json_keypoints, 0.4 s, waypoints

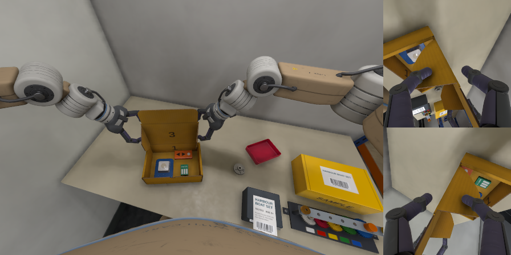R 443 -26 207, 22 43 -87, -91 -22 -34, 51, tips 0 -34 146, 0 34 147. L 433 200 208, 26 -41 -87, 93 -15 34, 51, tips 0 33 146, 0 -35 147. Base. Head 0 52. Camera 93 1 659, 62 0 -79, 0 -100 0
{"right": {"points": [416.0, -77.9, 312.5, 475.1, -18.3, 219.6, 410.2, -34.2, 195.4], "thumb": [0.0, -34.0, 146.3], "index": [0.0, 33.6, 146.9]}, "left": {"points": [402.1, 249.5, 313.1, 465.9, 194.6, 220.4, 399.7, 205.2, 196.0], "thumb": [0.0, 33.4, 145.9], "index": [0.0, -34.6, 146.9]}, "base": [0.0, 0.0, 0.000], "head": [0.001, 0.901]}

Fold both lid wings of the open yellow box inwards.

{"right": {"points": [392.8, -81.1, 302.1, 454.7, -12.5, 217.7, 395.9, -35.3, 185.7], "thumb": [0.0, -33.7, 146.3], "index": [0.0, 33.7, 146.8]}, "left": {"points": [378.2, 249.9, 302.5, 445.2, 186.8, 218.0, 385.8, 204.5, 186.3], "thumb": [0.0, 33.3, 145.9], "index": [0.0, -32.9, 146.9]}, "base": [0.0, 0.1, 0.000]}
